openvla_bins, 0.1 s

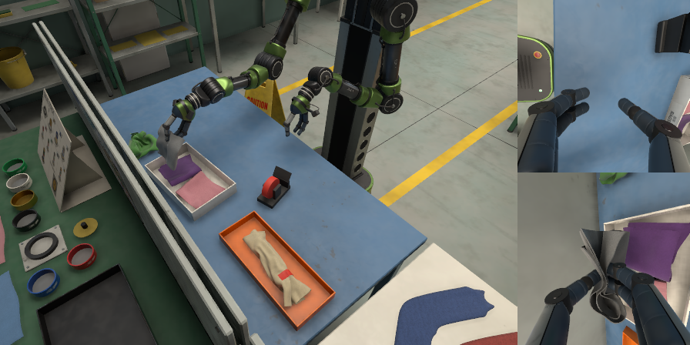R -327 -128 1206, -50 83 24, 58 12 80, 0, tips 0 -10 146, 12 4 148, -12 5 147. L 139 -166 1318, -20 81 55, -73 25 -63, 40, tips 0 29 145, 12 -28 147, -12 -28 146. Base. Camera 944, -3 -69 -72

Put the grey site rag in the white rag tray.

127 130 128 128 128 128 0 128 128 128 128 128 128 128 128 128 128 128 128 128 128 128 82 128 128 128 128 128 128 128 128 128 128 128 128
